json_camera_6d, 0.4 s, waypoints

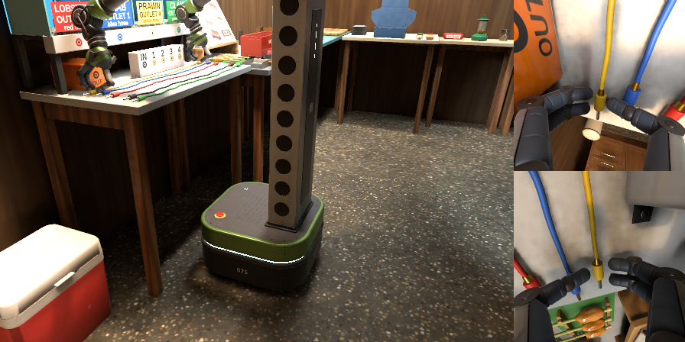R -290 -544 1880, -11 76 64, -91 -34 25, 22, tips 0 -20 129, 12 19 130, -12 19 130. L -557 -272 1295, -28 91 30, 90 36 -24, 18, tips 0 18 128, 12 -16 130, -12 -19 131. Base. Camera 1108, 1 -91 -42
{"right": {"position": [-0.290, -0.544, 1.880], "rotation": [-0.411, 0.554, -0.724, -0.906, -0.340, 0.254], "gripper": 0.022, "thumb": [0.000, -0.020, 0.129], "index": [0.012, 0.019, 0.130], "middle": [-0.012, 0.019, 0.130]}, "left": {"position": [-0.557, -0.272, 1.295], "rotation": [0.329, -0.199, 0.923, 0.901, 0.359, -0.243], "gripper": 0.018, "thumb": [0.000, 0.018, 0.128], "index": [0.012, -0.016, 0.130], "middle": [-0.012, -0.019, 0.131]}, "base": [0.000, 0.000, 0.000]}

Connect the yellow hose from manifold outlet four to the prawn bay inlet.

{"right": {"position": [-0.290, -0.535, 1.885], "rotation": [-0.409, 0.561, -0.720, -0.907, -0.337, 0.253], "gripper": 0.023, "thumb": [0.000, -0.020, 0.130], "index": [0.012, 0.019, 0.131], "middle": [-0.012, 0.019, 0.131]}, "left": {"position": [-0.562, -0.266, 1.301], "rotation": [0.329, -0.201, 0.923, 0.910, 0.330, -0.252], "gripper": 0.027, "thumb": [0.000, 0.022, 0.131], "index": [0.012, -0.025, 0.131], "middle": [-0.012, -0.019, 0.131]}, "base": [-0.001, 0.000, -0.001]}
